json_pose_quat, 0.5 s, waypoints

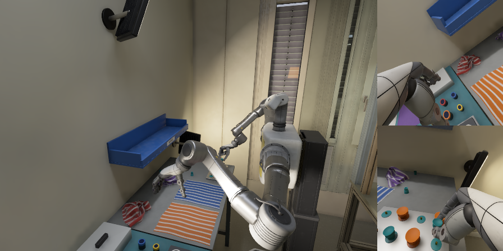R 417 -405 87, 13 45 -88, 98 -18 6, 5, tips 16 36 134, 17 65 135, 7 49 68, -11 46 60. L 488 465 315, 0 0 -100, -100 0 0, 104, tips 9 10 133, 25 -112 135, 7 -113 135, -11 -113 131. Base. Camera 159 1179 831, 31 -91 -28, -95 -32 -1
{"right": {"position": [0.417, -0.405, 0.087], "rotation": [0.134, -0.741, -0.626, -0.203], "gripper": 0.005, "thumb": [0.016, 0.036, 0.134], "index": [0.017, 0.065, 0.135], "middle": [0.007, 0.049, 0.068], "ring": [-0.011, 0.046, 0.060]}, "left": {"position": [0.488, 0.465, 0.315], "rotation": [0.001, 0.707, -0.707, 0.000], "gripper": 0.104, "thumb": [0.009, 0.010, 0.133], "index": [0.025, -0.112, 0.135], "middle": [0.007, -0.113, 0.135], "ring": [-0.011, -0.113, 0.131]}, "base": [0.000, 0.000, 0.000]}

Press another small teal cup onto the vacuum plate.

{"right": {"position": [0.404, -0.409, 0.077], "rotation": [0.135, -0.738, -0.629, -0.202], "gripper": 0.000, "thumb": [0.017, 0.045, 0.131], "index": [0.019, 0.057, 0.132]}, "left": {"position": [0.488, 0.464, 0.316]}}
